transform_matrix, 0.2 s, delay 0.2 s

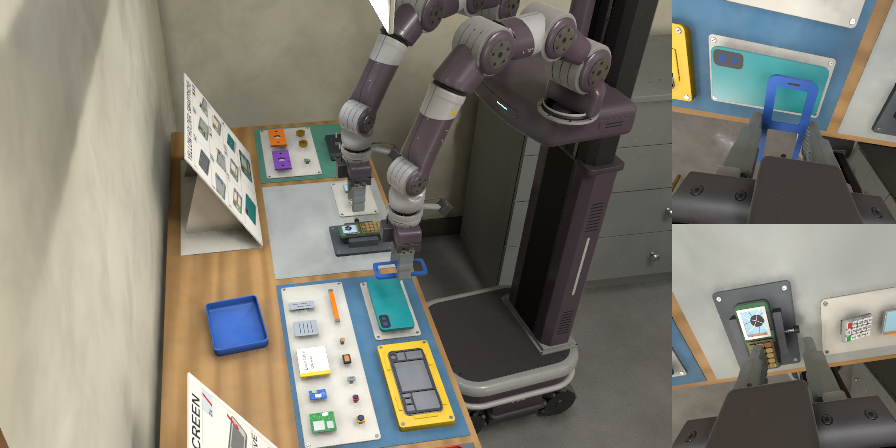R 498 63 94, -2 -2 -100, -11 -99 2, 41. L 485 319 97, 0 0 -100, -14 -99 0, 46. Base. Camera 954 1364 1070, -24 -76 -61, -96 29 1
right matrix: 0.994 -0.111 -0.017 0.498 -0.112 -0.994 -0.015 0.063 -0.015 0.017 -1.000 0.094; gripper: 0.041
left matrix: 0.991 -0.136 0.003 0.485 -0.136 -0.991 -0.001 0.319 0.003 0.001 -1.000 0.097; gripper: 0.046
base: 0.000 0.000 0.000

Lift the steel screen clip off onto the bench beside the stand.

right matrix: 0.991 -0.131 -0.009 0.525 -0.131 -0.991 -0.003 0.094 -0.008 0.004 -1.000 0.063
left matrix: 0.991 -0.136 0.003 0.485 -0.136 -0.991 0.002 0.319 0.003 -0.002 -1.000 0.098; gripper: 0.036
